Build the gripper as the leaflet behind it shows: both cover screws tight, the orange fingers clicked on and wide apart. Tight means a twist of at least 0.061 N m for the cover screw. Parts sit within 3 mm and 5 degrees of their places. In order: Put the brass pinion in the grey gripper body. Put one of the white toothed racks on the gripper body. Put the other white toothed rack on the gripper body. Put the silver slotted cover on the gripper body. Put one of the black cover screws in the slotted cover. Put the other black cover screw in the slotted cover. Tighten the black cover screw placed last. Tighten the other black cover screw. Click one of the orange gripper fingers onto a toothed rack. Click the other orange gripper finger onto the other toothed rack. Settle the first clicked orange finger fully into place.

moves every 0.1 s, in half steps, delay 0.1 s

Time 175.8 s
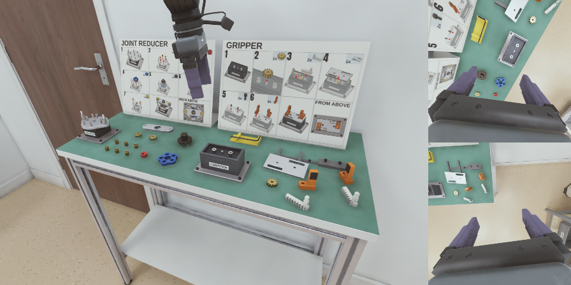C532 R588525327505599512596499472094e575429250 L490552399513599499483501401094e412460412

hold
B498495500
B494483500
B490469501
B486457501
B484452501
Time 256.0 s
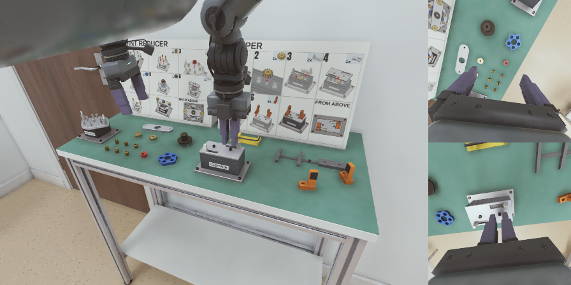C532 R507582382501600500596500474014e549467342 L441565411513599499484501401094e369468385

R500498500500396500500
R501500498500398500500e497494501 Le500498500
R500500500500398500500e505506499
R500500500500398500500e504506498
R500502500500396500500e497500501 Le497504498
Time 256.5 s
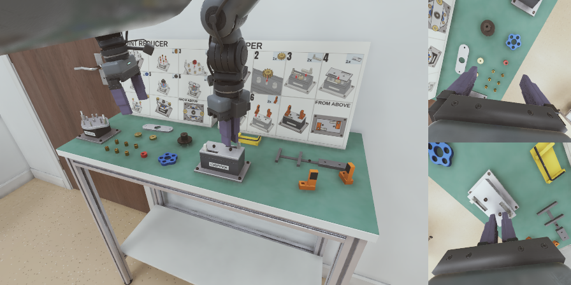C532 R507582382500600501574499567014e548464343 L441565411513599499484501401094e369467385

R500500500500396500500e497500501 Le497502501
R499500502500398500500e502502501
R500500500498398499500e500504500 Le503498502
R500500500500398500500e497496501
R500502500500396500500
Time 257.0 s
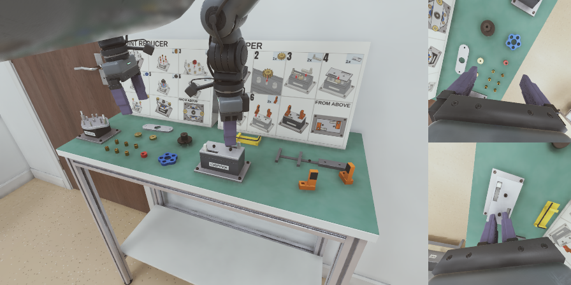C532 R507582382500600500485500599014e548464343 L441565411513599499484501401094e369467385

R500500500500396500500
R500498500500396500500
R501508498500422500500
R502524501500464500500
R502528501
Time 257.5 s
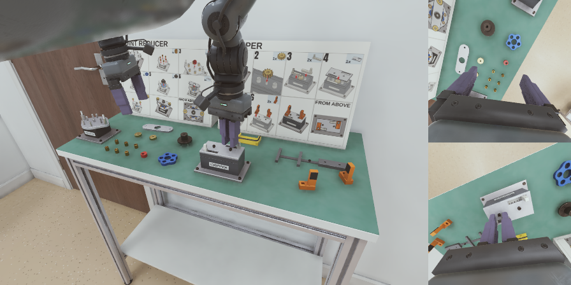C532 R507583382500600501415500553014e542458344 L441565411513599499484501401094e369467385

R502520501
R501512503
R503504506
R503500506
R502500504
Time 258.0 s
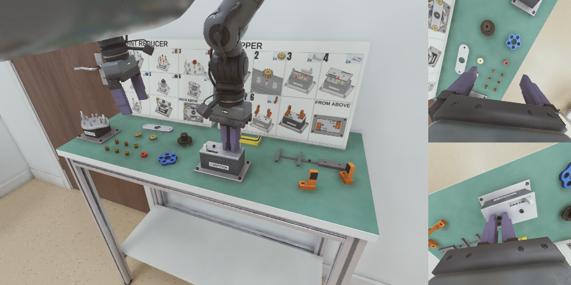C532 R507587383500600501415500552014e541462344 L441565411513599499484501401094e369467385

R500500500
R498500496
R497500494500500500486
hold
hold
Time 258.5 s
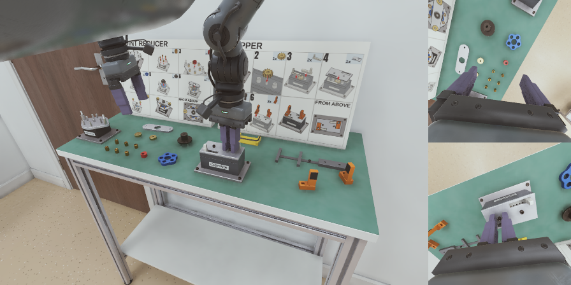C532 R507588382500600500415500553014e541462344 L441565411513599499484501401094e369467385

hold
hold
hold
hold
hold
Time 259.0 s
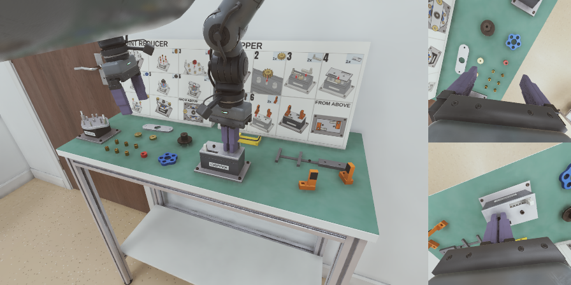C532 R507588382500600500415500553007e541462344 L441565411513599499484501401094e369467385

R499500502500544500500
R499500502500588500500
R499500502500602500500
R499500502502604501500
R499500502502602501500
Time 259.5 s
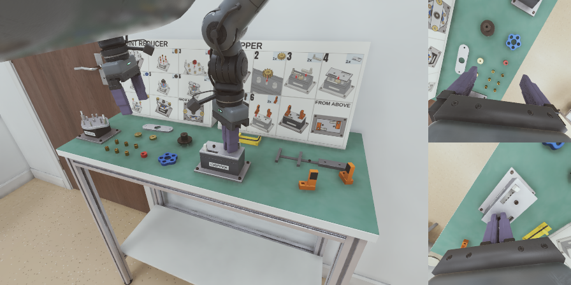C532 R507588382501600500463500593007e545467343 L441565411513599499484501401094e369467385

R499500502502602501500
R499500502502604501500
R499500502502604501500
R499500502499602502500
R499500502499602502500
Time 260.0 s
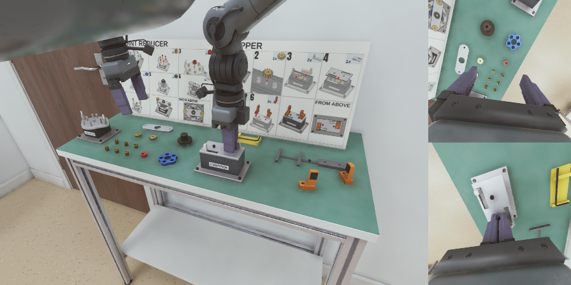C532 R507588382501600500558499582007e551476341 L441565411513599499484501401094e369467385

R498500503502602501500
R498500503502602501500
R498500503502604501500
R499500502500604500500
R499500502500602500500
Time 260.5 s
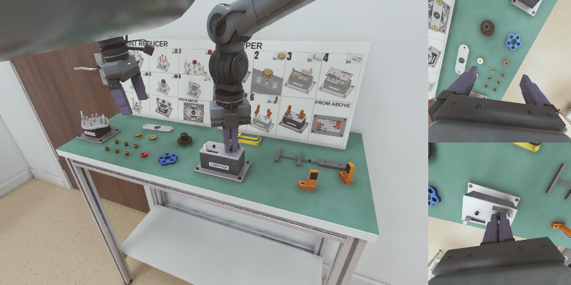C532 R507588382500600500600500496007e554485337 L441565410513599499484501401094e369467385

R499500502502602501500
R499500502502602501500
R499500502500604500500e498506499
R499500502500604500500e498496503
R499500502500602500500e499498502
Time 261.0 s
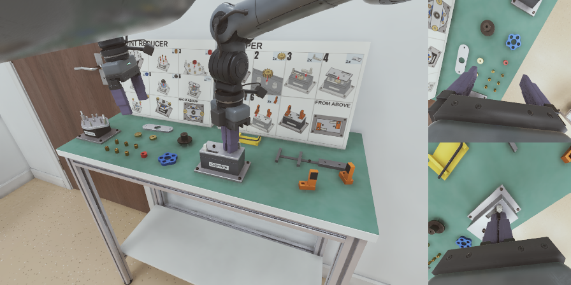C532 R507588382500600500551500414007e555492335 L441565411513599499484501401094e369467385

R499500502502602501500e499498502
R499500502502604501500e500500500
R499500502500604500500e499498502
R499502502500602500500
R499502502502602501500e501502498
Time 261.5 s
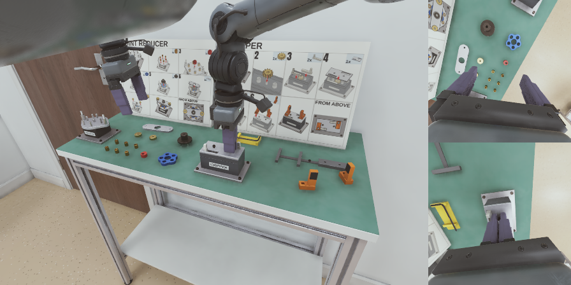C532 R507588382501600500455500411007e555491335 L441565411513599499484501401094e369468385

R499502502502602501500e503494499
R499502502500602500500e500498500
R499502502500596500500e501502498
R499502502502560501500
hold
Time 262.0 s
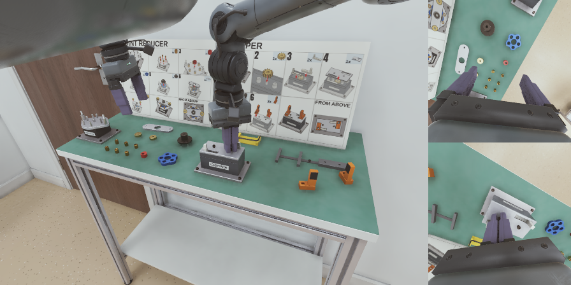C532 R507588382501600500402501482007e555492335 L441565411513599499484501401094e369468385

hold
R499502502500500500500
hold
R499502502500498500514
R499502502500498500507
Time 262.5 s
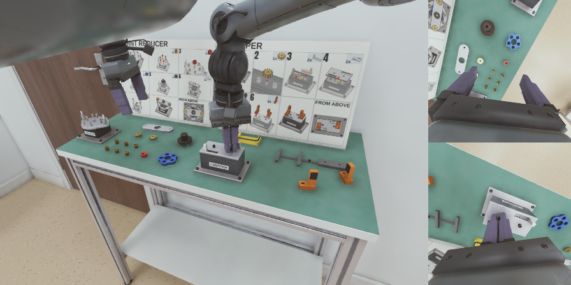C532 R507588382501600500401501486007e555492335 L441565411513599499484501401094e369468385

hold
hold
R503500499
hold
R500496500
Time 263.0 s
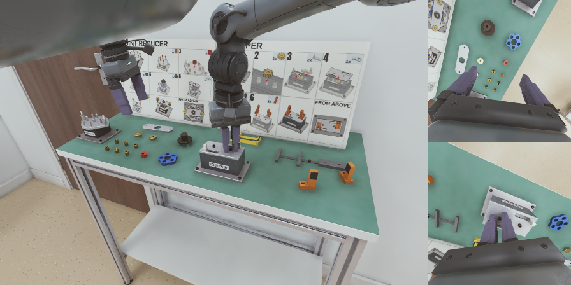C532 R507588382501600500401501486014e555492335 L441565411513599499484501401094e369468385

R500478500e506474506
R500462500500492500500e511452509
R502472501500456500500e506458510
R501490498500418500500e498468511
R497500498500400500500
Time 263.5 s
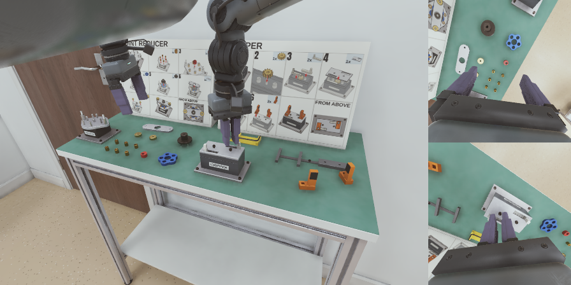C532 R507582383500600501407501463014e556485337 L441565411513599499484501401094e369468385

R499500502500396500500
R500500500498396499500
R500498500498398499500
R500500500500398500500
R501500498500398500500
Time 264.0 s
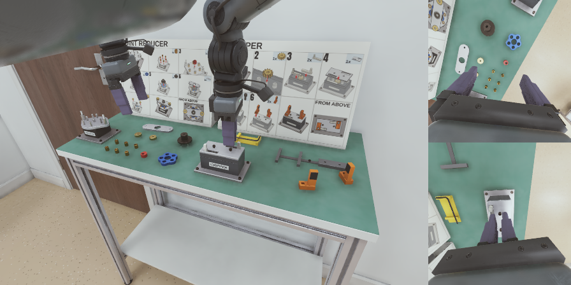C532 R507582382500600500491500400014e554476340 L440565411513599499484501401094e369468385

R500500500500396500500
R499500502500396500500
R500500500500396500500e481466512
R500498500500398500500
R500498500500398500500
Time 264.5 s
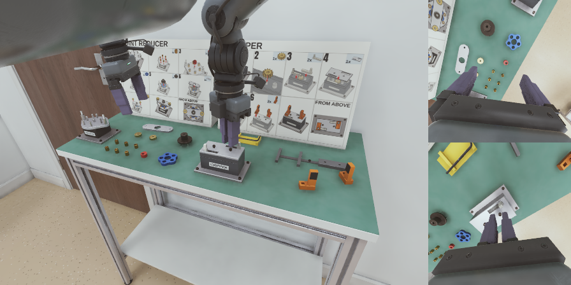C532 R507582382500600500573500431014e551470341 L441565411513599499484501401094e369468385

R500500500500398500500
R500500500500398500500e494488503
R500500500500398500500e502500501
R501500498500396500500e500502500 Le499500502
R500500500500396500500e500500500
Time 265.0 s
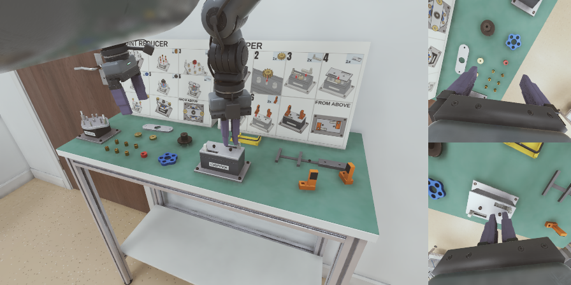C532 R507582382500600500597500523014e548464343 L441565411513599499484501401094e369468385

R500500500500398500500e500500500
R500500500500398500500e499496502
R500500500500396500500e497498501 Le500498500
R500500500500396500500e500504500 Le499498502
R499500502500396500500e502502501
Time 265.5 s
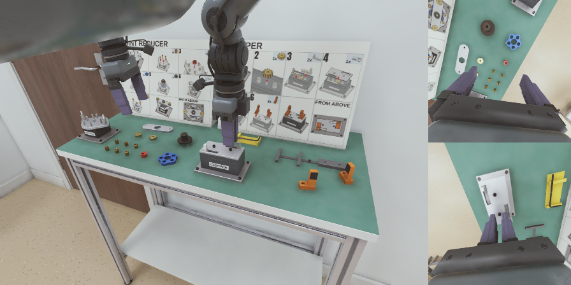C532 R507582382500600500524500597014e548464343 L441565411513599499484501401094e369467385

R500500500500398500500e496496502 Le499502502
R500500500500398500500
R500500500500396500500
R500500500501396498500
R500502500500406500500
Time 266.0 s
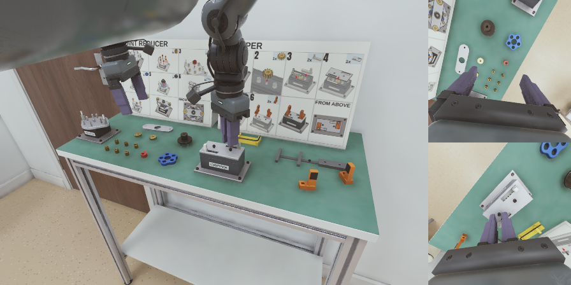C532 R507582382500600501439500579014e545460343 L441565411513599499484501401094e369467385

R501516498500442500500
R501528498500480500500
R499528497
R500518500
hold
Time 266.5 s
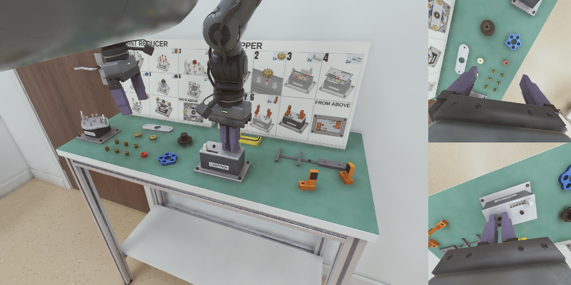C532 R507587382500600501415500552014e540460345 L440565411513599499484501401094e369467385

hold
R500500500500500500486
hold
hold
hold
hold
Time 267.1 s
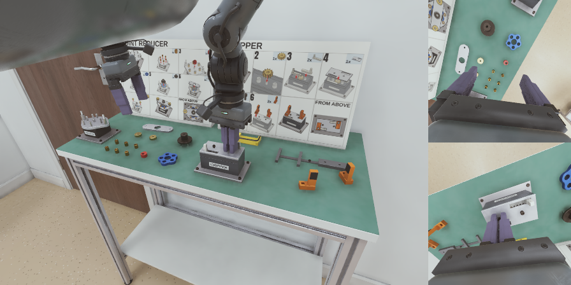C532 R507588382500600501415500552008e540461345 L441565411513599499484501401094e369467385

hold
R500500500500508500500
R500500500500546500500
R500500500500584500500
R500500500500598500500
R500500500500602500500e540552487
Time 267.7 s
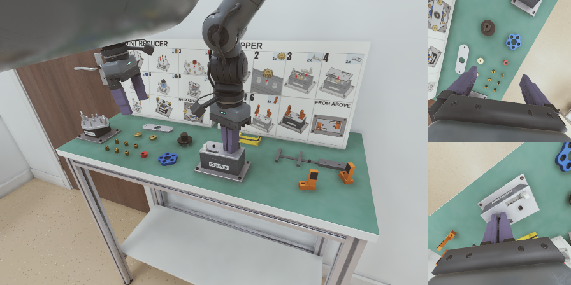C532 R507588382501600501437500578008e543464344 L441565411513599499484501401094e369467385

R500500500502602501500
R500500500501604503500
R500500500501604503500
R500500500500602500500
R500500500500602500500
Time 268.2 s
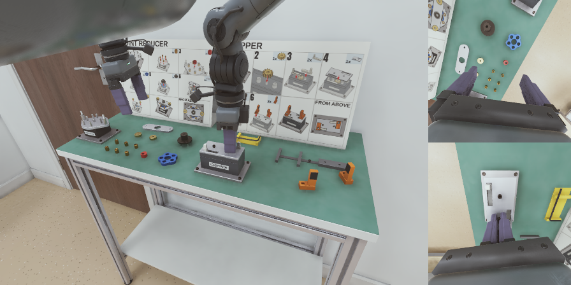C532 R507588382500600501540499591007e552478340 L441565411513599499484501401094e369467385

R500500500500602500500
R500500500502602501500
R500500500502604501500
R500500500499604502500e503518495
R499500502499602502500
